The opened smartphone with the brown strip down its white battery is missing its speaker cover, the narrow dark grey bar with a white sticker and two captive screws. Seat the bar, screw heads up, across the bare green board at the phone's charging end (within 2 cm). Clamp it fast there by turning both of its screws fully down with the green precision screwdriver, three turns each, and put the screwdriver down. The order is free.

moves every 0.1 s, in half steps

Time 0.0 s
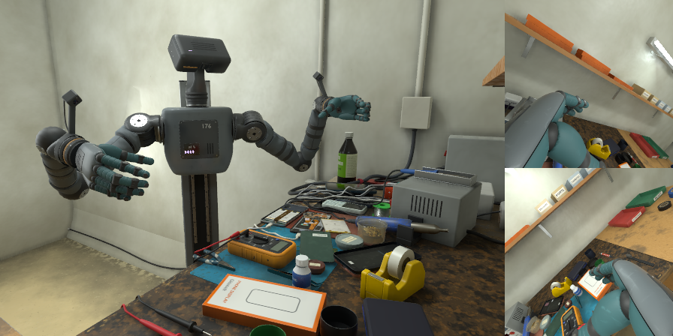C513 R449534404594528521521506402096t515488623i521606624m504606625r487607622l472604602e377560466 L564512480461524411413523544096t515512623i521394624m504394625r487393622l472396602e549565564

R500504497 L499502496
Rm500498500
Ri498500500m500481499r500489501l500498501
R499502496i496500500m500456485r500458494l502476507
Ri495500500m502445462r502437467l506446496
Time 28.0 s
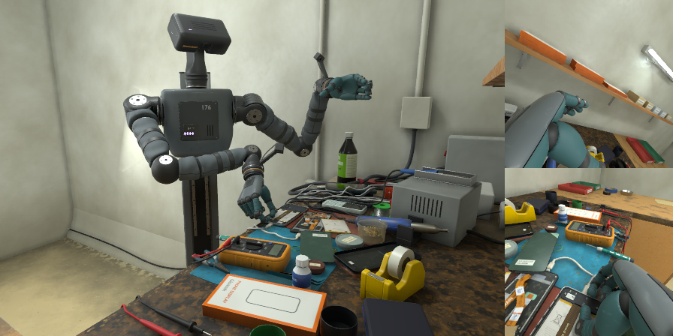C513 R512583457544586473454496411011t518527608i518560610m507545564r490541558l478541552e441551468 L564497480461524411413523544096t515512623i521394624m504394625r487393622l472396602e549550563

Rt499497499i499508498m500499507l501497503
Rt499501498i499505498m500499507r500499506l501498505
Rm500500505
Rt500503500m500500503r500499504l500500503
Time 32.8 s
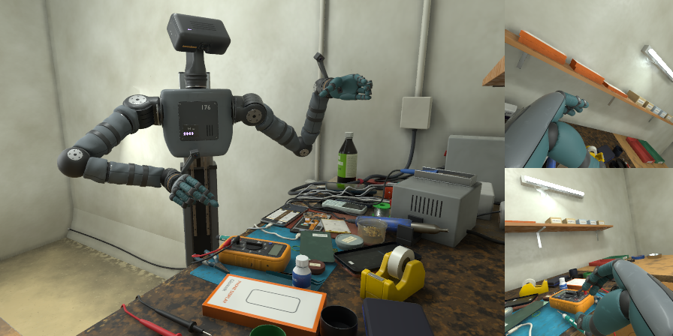C513 R475564443578541453481444419033t515523625i523571626m506571626r490540566l479539559e382544461 L564497480461524411413523544096t515512623i521394624m504394625r487393622l472396602e549550563

R490510497466496501500t500503500m500497500
R490512497464496499500t500503499i500497499m500497499
R492512496464496499500t501514497i499494498m500494498r500500498l500501498e504510505
R493512498467496500500t500501500i500499500m500499500r500500501l501500500e507508502
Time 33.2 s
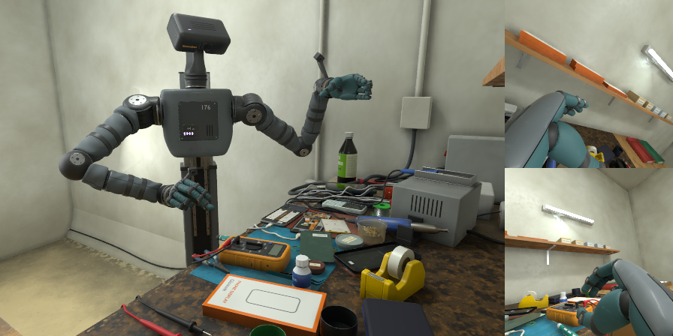C513 R473565443580528446484424437019t516531623i523565624m506565624r490540565l478539558e382546463 L564497480461524411413523544096t515512623i521394624m504394625r487393622l472396602e549550563

R493510498467496500500t500506499i500496500m500497499r500500499l500500499e507508502
R490512497464496499500t499495501i501503501m500502501r500500501l500500501e505508504
R490512497464496499500e507508502
R492512496467496500500
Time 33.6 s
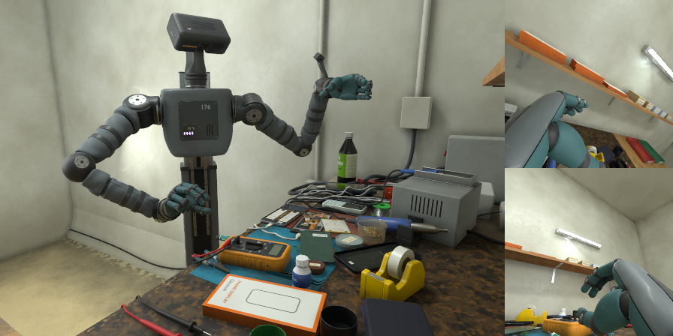C513 R471567443581513443485410459024t515528624i524567625m506567625r490540566l478539559e384547463 L564497480461524411413523544096t515512623i521394624m504394625r487393622l472396602e549550563

R494512495467496500500
R492512496466496501500
R490512497466496501500e498516511
R492512496466494498500
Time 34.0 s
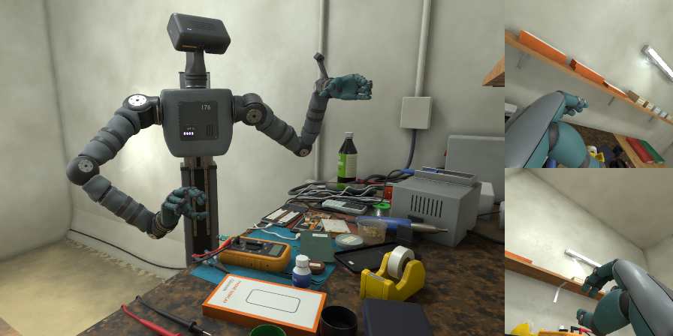C513 R470568442583498444487402483025t515527624i524567625m506567625r490540566l478539559e386550464 L564497480461524411413523544096t515512623i521394624m504394625r487393622l472396602e549550563

R491512494466496498500
R492512493466496501500
R491512494466496501500e509510506
R491512494467496500500e507514510
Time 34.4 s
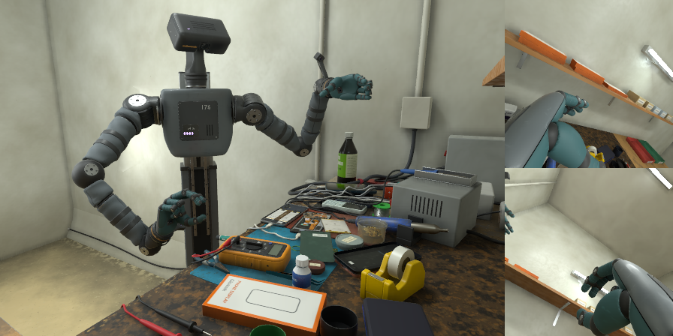C513 R468569442585484450487401509025t515527624i524567625m506567625r490540566l478539559e389553465 L564497480461524411413523544096t515512623i521394624m504394625r487393622l472396602e549550563

R491512494467496500500e511512504
R492510493472498499500
R495508494480498500500
R498506497490498500500
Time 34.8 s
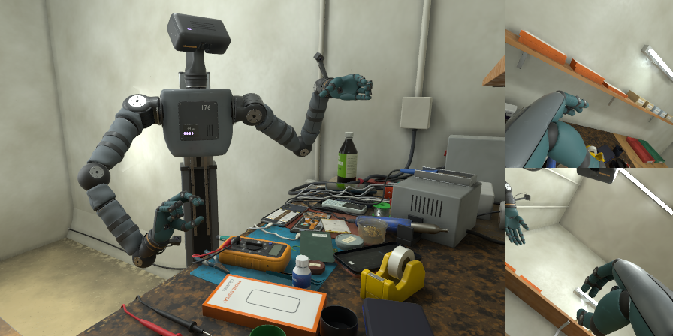C513 R467570442586475456487405527025t515527624i524567625m506567625r490540566l478539559e392555465 L564497480461524411413523544096t515512623i521394624m504394625r487393622l472396602e549550563

hold
hold
R499506496
R499514496e493508500 L498512497e496514501
R500530497e493524500 L498528497e496532501
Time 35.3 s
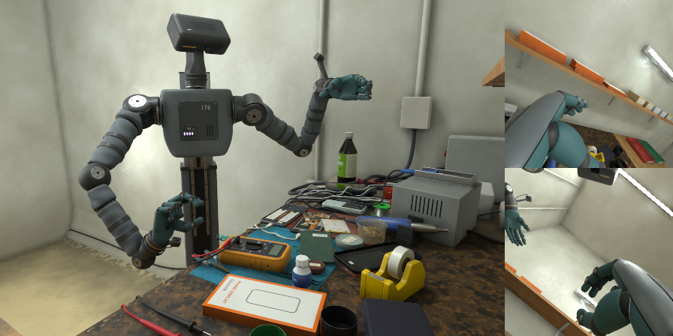C513 R467571442586475456487405527025t515527624i524567625m506567625r490540566l478539559e393556465 L564497480461524411413523544096t515512623i521394624m504394625r487393622l472396602e549551564

R500544497e494536499 L499542496e496544501
R499546496e494540499 L499544496e497546502
R498538497e492532499 L499536496e498538501
R499522498e492516499 L498518497e498522501
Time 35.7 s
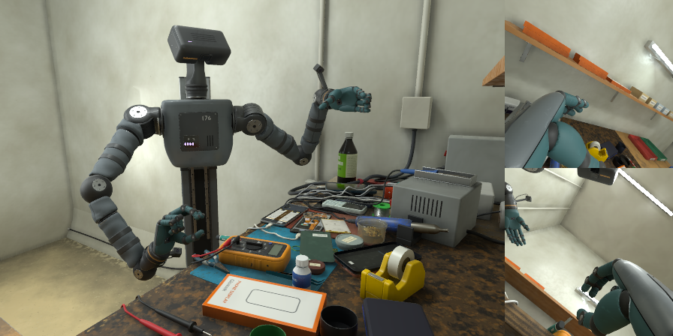C513 R467580442586475456486405527025t515527624i524567625m506567625r490540566l478539559e393564465 L564506480461524411413523544096t515512623i521394624m504394625r487393622l472396602e549559564

L498506497
hold
hold
hold
R508510491
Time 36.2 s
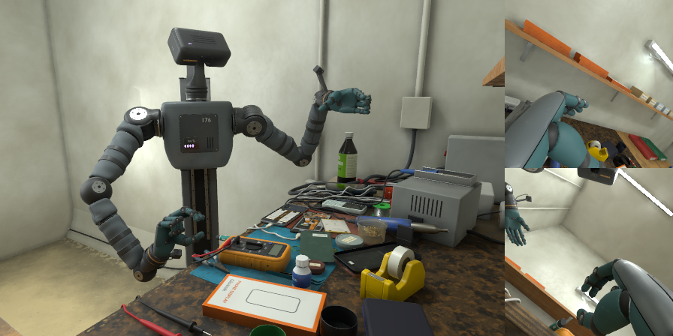C513 R467580442586475456487405527025t515527624i524567625m506567625r490540566l478539559e393565465 L564507480461524411413523544096t515512623i521394624m504394625r487393622l472396602e549560564

R517518487
R525522483
R528524481
R530520480500502500500
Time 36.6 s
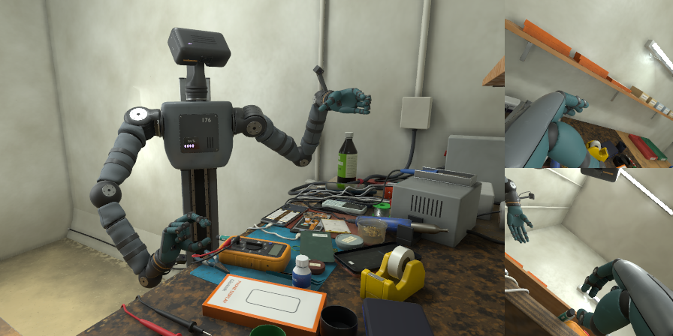C513 R472584439586475456486405527025t515527624i524567625m506567625r490540566l478539559e400568466 L564507480461524411413523544096t515512623i521394624m504394625r487393622l472396602e549560564

R531516479
R533510477
R531506479
R525504481
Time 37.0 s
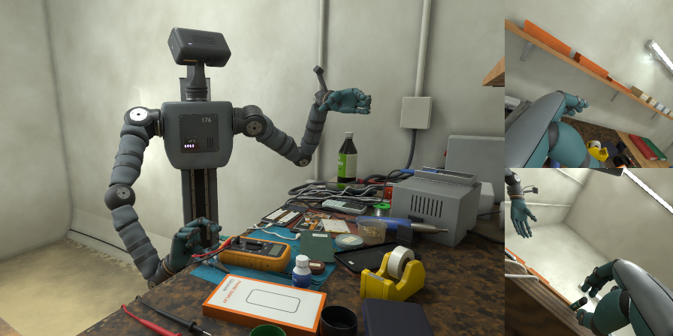C513 R479585435586475455486405528025t515527624i524567625m506567625r490540566l478539559e409571467 L564507480461524411413523544096t515512623i521394624m504394625r487393622l472396602e549560564

R521504484
hold
R504506495
hold
hold
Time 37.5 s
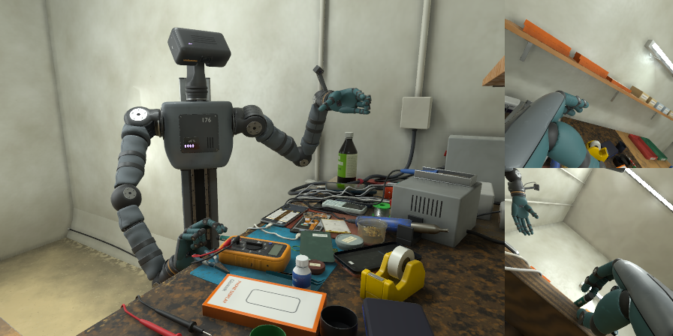C513 R482585433586475455487405528025t515527624i524567625m506567625r490540566l478539559e412571468 L563507480461524411413523544096t515512623i521394624m504394625r487393622l472396602e549560564

hold
Rt501499501
R501506494
R501508494
Rt500498501
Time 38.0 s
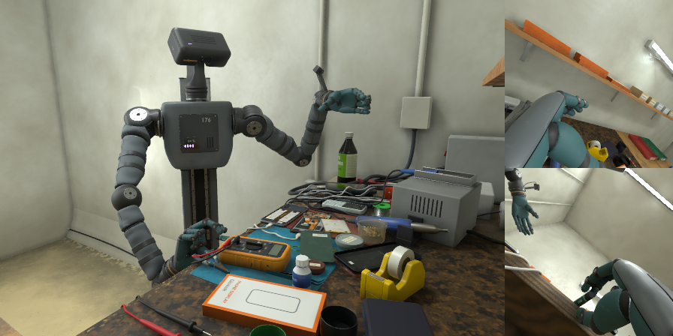C513 R482585433586475455487405528024t515528624i524567625m506567625r490540566l478539559e412571468 L563507480461524411413523544096t515512623i521394624m504394625r487393622l472396602e549560564

hold
Rt500496500
hold
Rt500504500i500495500m500495500
Rt500503500
Rt500504500i500495500m500495500
Rt500504500i500495500m500495500
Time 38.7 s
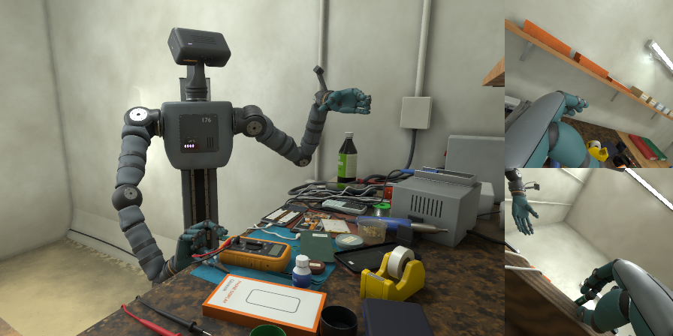C513 R482585433586475455487405527017t515531624i524563625m506562625r490540566l478539559e413571468 L564507480461524411413523544096t515512623i521394624m504394625r487393622l472396602e549560564

Ri500495500m500495500
Rt500504500i500495500m500495500
Rt500504500i500494500m500495500
Rt500504500i500494500m500495500
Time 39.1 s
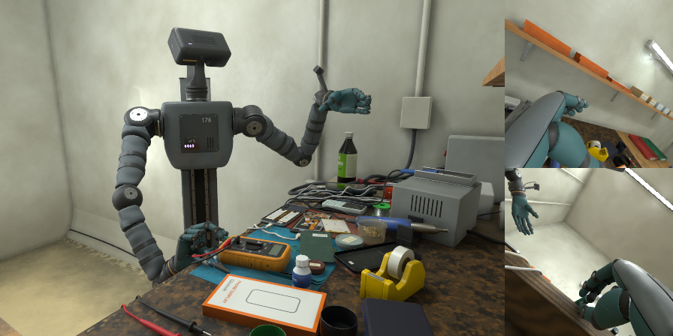C513 R482585433586475455487405528007t515535624i524557626m506557626r490540566l478539559e413571468 L564507480461524411413523544096t515512623i521394624m504394625r487393622l472396602e549560564

Rt500501500i499498500m500499500 L499502496
Rt501506498i499497498m500498498r500500499
Rt501513495i498495497m500496497r500500497l501500497
Rt502516494i498492496m500494496
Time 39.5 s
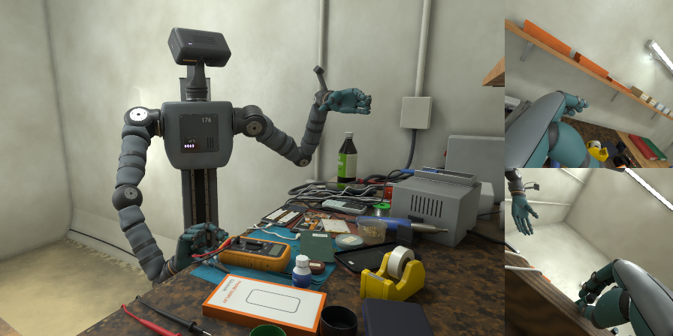C513 R482585433586475455487405528004t515537624i524556625m506555625r490540565l479539559e413571468 L564507480461524411413523544096t515512623i521394624m504394625r487393622l472396602e549560564

Rt502514495i498492497r500500497
Ri498491497m499493497r500500497l501500498
Rm499494498l501500498
Rr500500497l500500498
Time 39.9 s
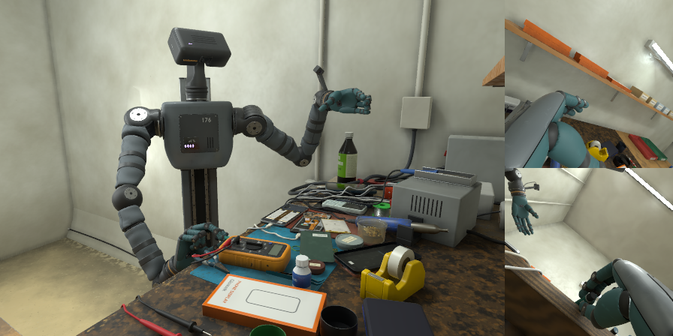C513 R482585433586475455487405528002t515538624i524556625m506554624r490540561l479539555e413571468 L564507480461524411413523544096t515512623i521394624m504394625r487393622l472396602e549560564

Rr500500497l500500498
hold
Rr500501498l500501498
hold
hold
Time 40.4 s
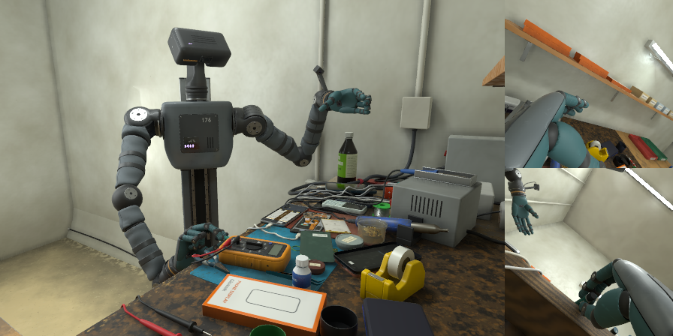C513 R482585433586475455487405528002t515538624i524555625m506553625r491541558l479540552e413571468 L564507480461524411413523544096t515512623i521394624m504394625r487393622l472396602e549560564

R500502497r499501499l500501499 L498498497
R500490497e495482496 L498486497e496490501
R499474496e496464498 L499470496e496472501
R499460496m500496498r500501499l500501499e491454494 L499458496e497460500
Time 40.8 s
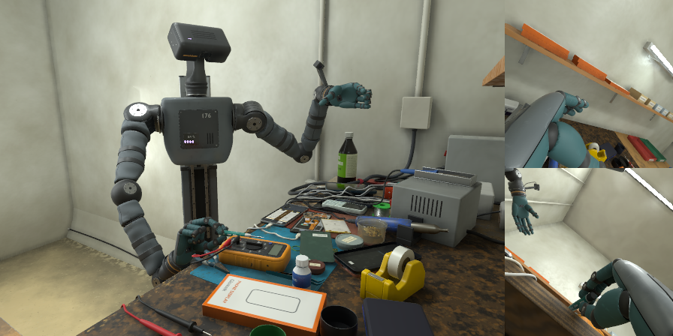C513 R482580433586475455487405528002t515538624i524555625m506553625r490542557l478541551e412568468 L564501480461524411413523544096t515512623i521394624m504394625r487393622l472396602e549556563

R500454497e482448489 L498450497e503456500
R499458496e486452491 L499456498e500460500
R499464496e489456496 L500462497e496464501
R500468497e494460499 L499464496e496466501
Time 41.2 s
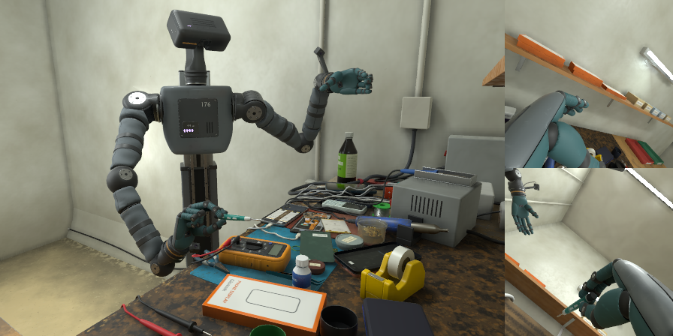C513 R482570433586475455487405528002t515538624i524555625m506553625r490542556l478542551e411558467 L564491480461524411413523544096t515512623i521394624m504394625r487393622l472396602e550546563

R500466497e493458498 L498462494e496466501
R499466496e493458498 L498462497e496466501
R499470496e494460499 L498466497e494468502
R499480496e505468506 L498476497e486476505
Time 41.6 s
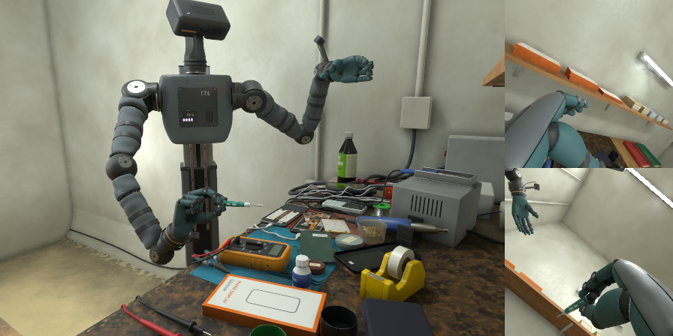C513 R482562433586475455487405528002t515538624i524555625m506553625r490542556l478542551e411549467 L564483480461524411413523544096t515512623i521394624m504394625r487393622l472396602e550537563

Re505484506 L499492496e485490504
hold
hold
hold
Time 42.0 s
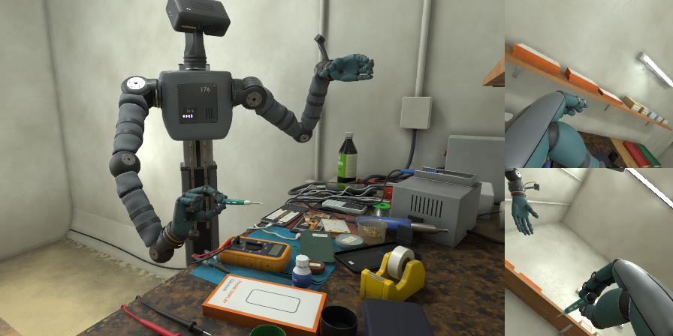C513 R482561433586475455487405527002t515538624i524555625m506553625r490542556l478542551e413548468 L564483480461524411413523544096t515512623i521394624m504394625r487393622l472396602e549536564

hold
R503500500505500506500
R504494505510502513500
R504488509515504519500
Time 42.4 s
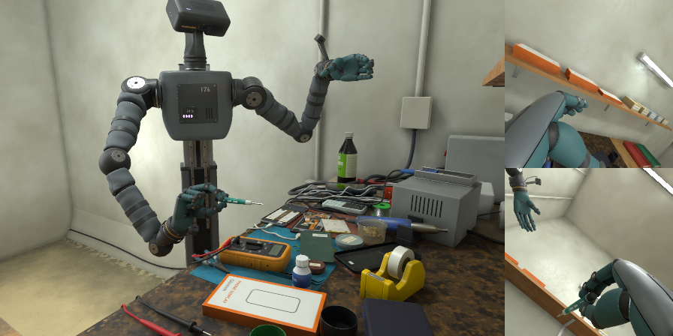C513 R483560434587483453493403523002t515538624i524555625m506553625r490542556l478542551e408545465 L564483480461524411413523544096t515512623i521394624m504394625r487393622l472396602e549536564

R508484514521506524500
R509482518522506526500
R510480520522504526500
R509480518523504527500
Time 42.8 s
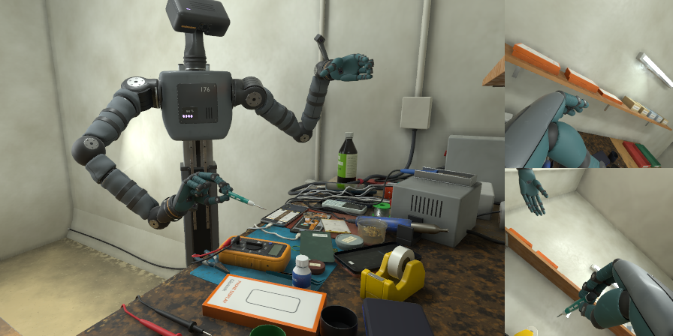C513 R485557438585509448514401506002t515538624i524555625m506553625r490542556l478542551e393536461 L564483480461524411413523544096t515512623i521394624m504394625r487393622l472396602e549536564

R509480518523504527500
R509480518522504526500
R511480517522504526500
R511480517522506526500
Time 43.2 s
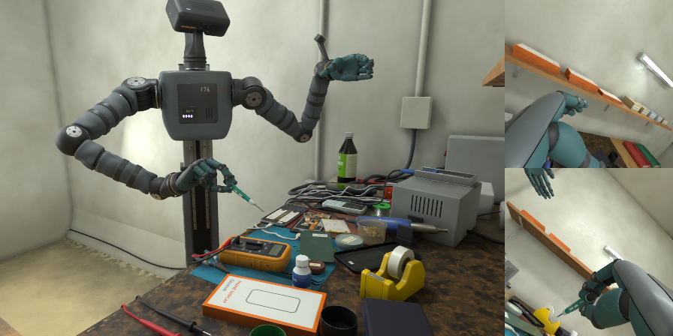C513 R487553442578535448534407488002t515538624i524555625m506553625r490542556l478542551e384529460 L564483480461524411413523544096t515512623i521394624m504394625r487393622l472396602e549536564

R511480517522506526500
R514482515522504526500
R516486511522504526500
R523490507522506526500
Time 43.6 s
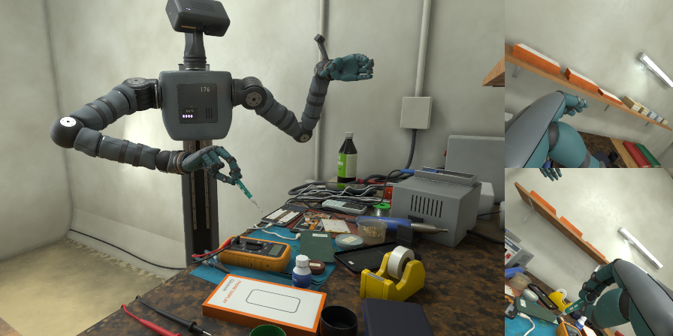C513 R490549446567558453550418472002t515538624i524555625m506553625r490542556l478542551e382523458 L564483480461524411413523544096t515512623i521394624m504394625r487393622l472396602e549536564

R530492503523506527500t501514495i498490496m500497499r500501500
R532496499523506527500e553450464
R535498496523506527500e560448467
R535500496523506527500i497493497m500494496e564444471
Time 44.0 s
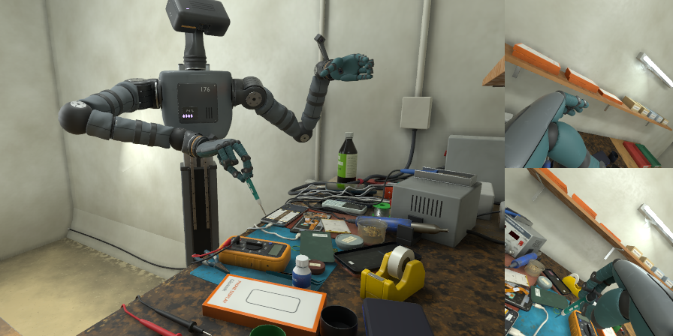C513 R497548446551577463564436457001t514538624i525555625m506554625r490543556l478542551e393514451 L564483480461524411413523544096t515512623i521394624m504394625r487393622l472396602e549536564

R535500496523506527500e566444477
R534500495522506529500
R536498495522506529500
R536498495523506527500
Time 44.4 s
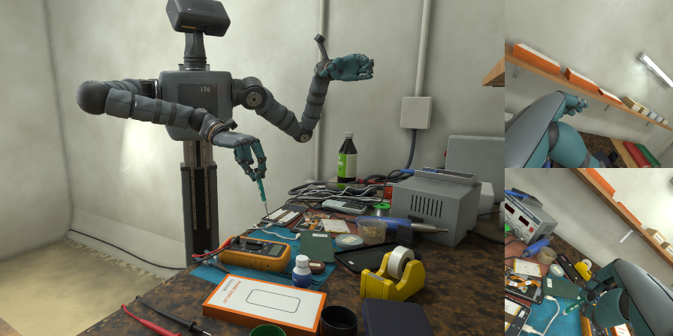C513 R505548446532591475573459445002t514538624i523556625m506554624r490543556l478542551e407502447 L564483480461524411413523544096t515512623i521394624m504394625r487393622l472396602e549536564

R536498495523506527500
R535500496523506527500
R535500496522506526500
R528500497519506521500t502511496m499495498
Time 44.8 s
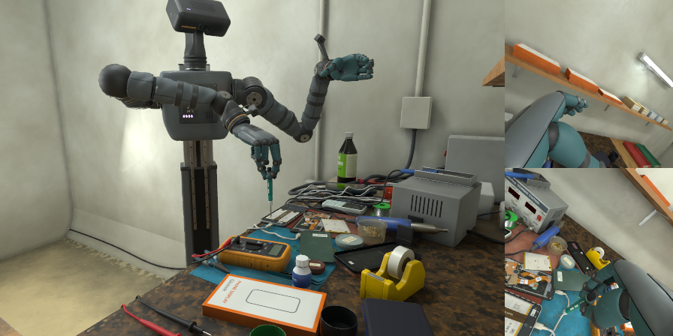C513 R512548446512599489576484437002t514538624i523556625m506554624r490543556l478542551e421492448 L564483480461524411413523544096t515512623i521394624m504394625r487393622l472396602e549536564

R520500497515504516500t502510497i499493498m500496499
R510500497509502508500t502509497i499494498
hold
Rt501509497
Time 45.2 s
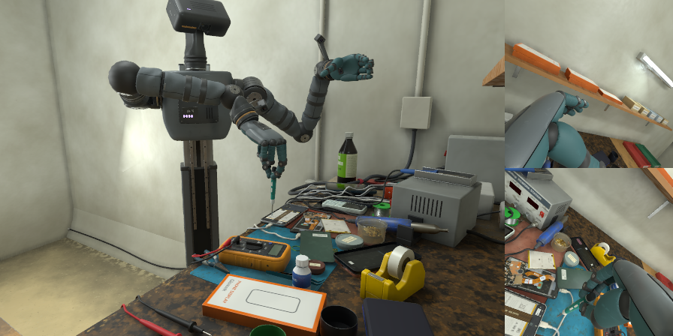C513 R514547446507600494576491435002t515538624i524556626m507554625r490543556l478542551e426491450 L564483480461524411413523544096t515512623i521394624m504394625r487393622l472396602e549536564

hold
R498504497
hold
R500504497500496500500
R502504499500488500500e498488501
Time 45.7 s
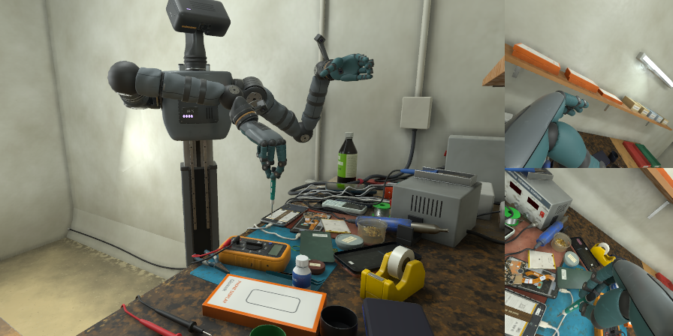C513 R514548446507600494577491436002t515538624i524556626m507554625r490543556l478542551e426491450 L564483480461524411413523544096t515512623i521394624m504394625r487393622l472396602e549536564

R503504500502480499500
R504504502500472497500
R507504502500468497500
R507506502502466499500
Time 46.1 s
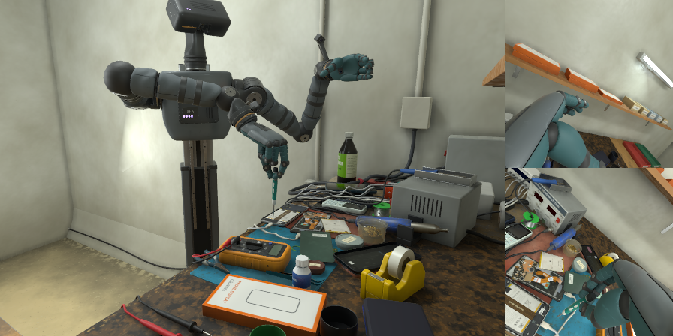C513 R515548447509600496587490452002t515538624i524556626m507554625r490543556l478542551e424491449 L564483480461524411413523544096t515512623i521394624m504394625r487393622l472396602e549536564

R505506504502466499500
R505506504500466497500
R507504502499466498500
R506504501499466498500
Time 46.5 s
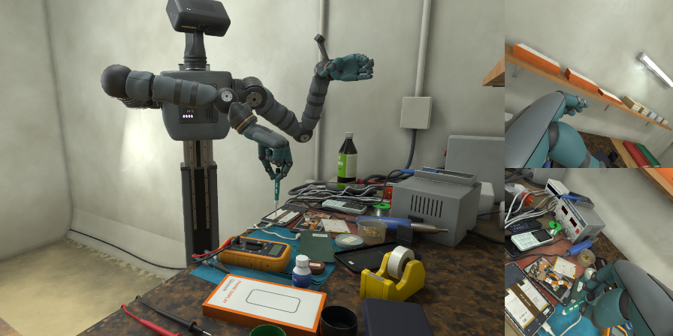C513 R516549449510599499596490476002t515538624i524556626m507554625r490543556l478542551e422493449 L564483480461524411413523544096t515512623i521394624m504394625r487393622l472396602e549536564

R507506502502466499500
R506506501502468499500
R507506502499466498500
R507506502499466498500
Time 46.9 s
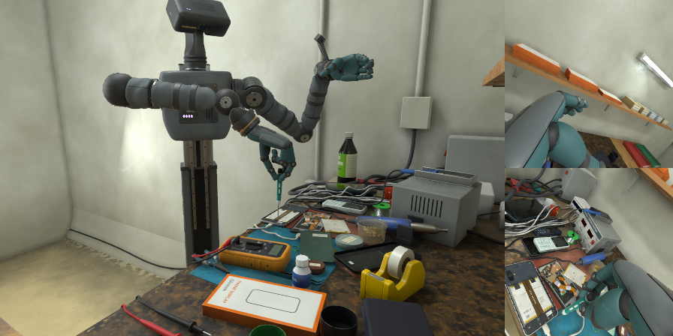C513 R518550450511599502599489501002t515538624i524556626m507554625r490543556l478542551e423498448 L564483480461524411413523544096t515512623i521394624m504394625r487393622l472396602e549536564

R507506502499466498500
R506506501499466498500
R506506501500466497500
R506504501500468497500e522510506
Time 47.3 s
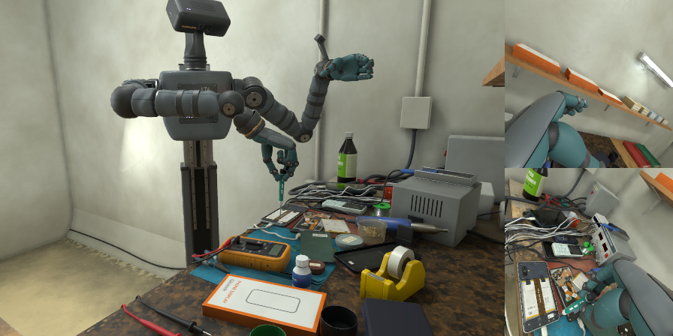C513 R519550452512599505596487526002t515538624i524556626m507554625r490543556l478542551e427505450 L564483480461524411413523544096t515512623i521394624m504394625r487393622l472396602e549536564

R506506501499476498500
R503512498500484500500
R500514497500492500500
hold
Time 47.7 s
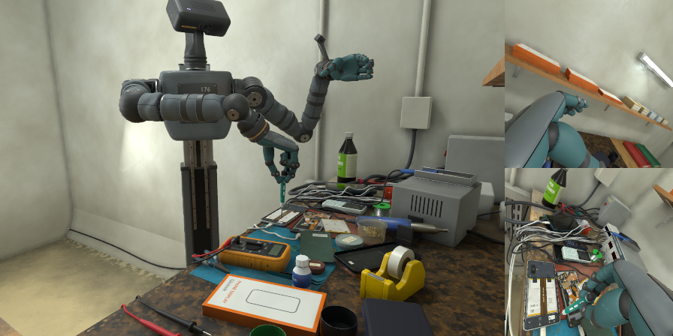C513 R520552452512599506592487538002t515538624i524556626m507554625r490543556l478542551e430507451 L564483480461524411413523544096t515512623i521394624m504394625r487393622l472396602e549536564

hold
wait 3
Rt500509497m499495497
R501500494
hold
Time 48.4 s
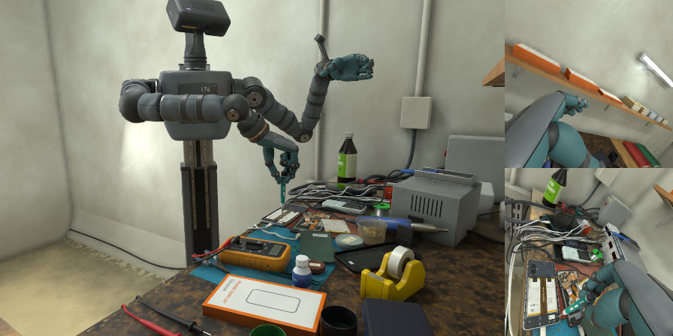C513 R520552452512599506592487538002t514538624i524555625m506553624r490543556l478542551e430507451 L564483480461524411413523544096t515512623i521394624m504394625r487393622l472396602e549536564

hold
hold
R500508500
R502512503
R503510500
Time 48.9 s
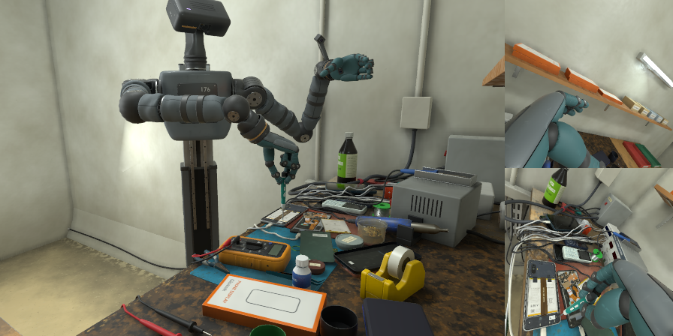C513 R520553453512599506592487538002t514538624i524555625m506553624r490543556l478542551e430507451 L564483480461524411413523544096t515512623i521394624m504394625r487393622l472396602e549536564

hold
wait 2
R499504496
R499506496
R499506496
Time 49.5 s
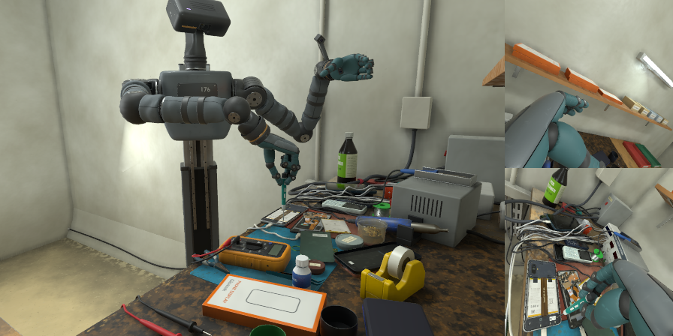C513 R521553453512599506592487538002t514538624i524555625m506553624r490543556l478542551e431508451 L564483480461524411413523544096t515512623i521394624m504394625r487393622l472396602e549536564

R499506496
R500506497
R500506497
hold
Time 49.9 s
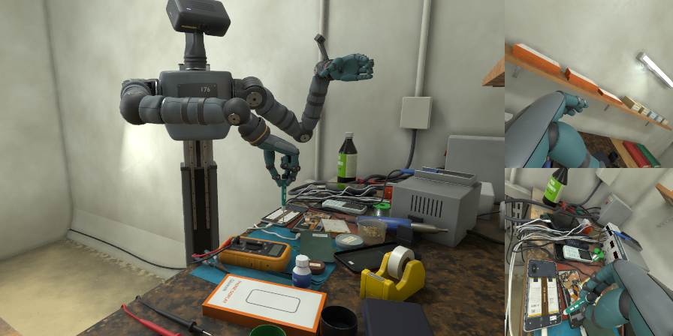C513 R521554453512599506592487538002t514538624i524555625m506553624r490543556l478542551e431508451 L564483480461524411413523544096t515512623i521394624m504394625r487393622l472396602e549536564

R499506496
R499506496
hold
R499506496
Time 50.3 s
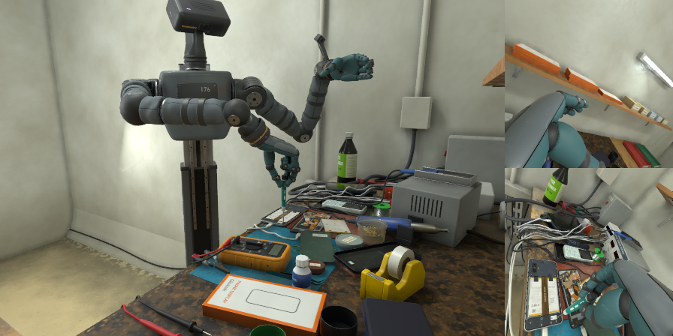C513 R521555453512599506592487538002t514538624i524555625m506553624r490543556l478542551e431509451 L564483480461524411413523544096t515512623i521394624m504394625r487393622l472396602e549536564

hold
hold
Rt501510497i498493498
Rt501512496i498492497
Rt501513495m500494497
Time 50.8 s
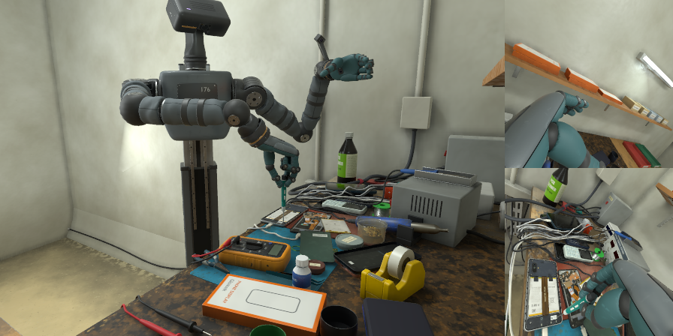C513 R521555453512599506592487538002t514538624i524555625m506553624r490543556l478542551e431509451 L564483480461524411413523544096t515512623i521394624m504394625r487393622l472396602e549536564

hold
R500506497500514500500
R500506497500538500500
R500506497501554502500t503514495
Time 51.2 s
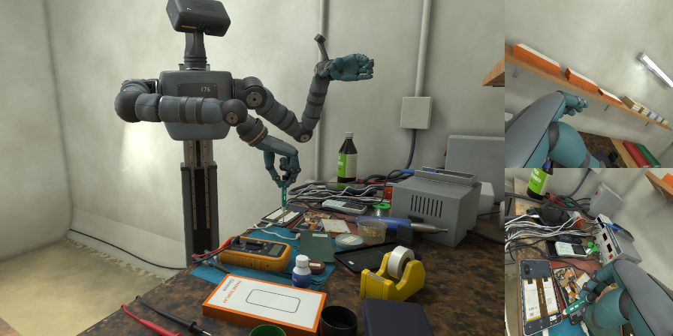C513 R521555453512599503597487521001t514538623i524555625m506553624r490543556l478542551e428507450 L564483480461524411413523544096t515512623i521394624m504394625r487393622l472396602e549536564

R500506500501556502500
R498506501500552500500e492460496 Le496502501
R498506501502552499500e494496499 Le496502501
R500506500502556499500
